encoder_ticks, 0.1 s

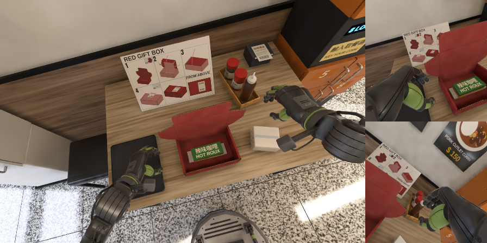R joints 100 53 -85 113 50 -72 66, 566 -201 327, 34 0 -94, 94 -1 34, 32, tips 15 23 125, 21 70 125, 4 70 125, -12 70 122, -28 72 109. L joints 52 57 -45 113 59 -63 57, 525 197 201, 8 -43 -90, -100 -4 -7, 45, tips 15 -18 125, 21 -77 126, 4 -78 125, -12 -78 122, -28 -79 109. Torso joints 388. Base. Camera 373 73 796, 43 0 -90, -23 -97 -11
3186,2650,1078,3337,2614,1226,2799,32,15,23,125,21,70,125,4,70,125,-12,70,122,-28,72,109,2636,2695,1532,3332,2717,1331,2700,45,15,-18,125,21,-77,126,4,-78,125,-12,-78,122,-28,-79,109,388,0,0,2048

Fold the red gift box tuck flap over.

3200,2543,1091,3251,2631,1193,2797,31,15,23,125,21,70,125,4,70,125,-12,70,122,-28,72,109,2583,2761,1592,3274,2859,1452,2619,34,15,-24,124,21,-74,125,4,-76,125,-12,-74,122,-28,-75,109,388,0,0,2048
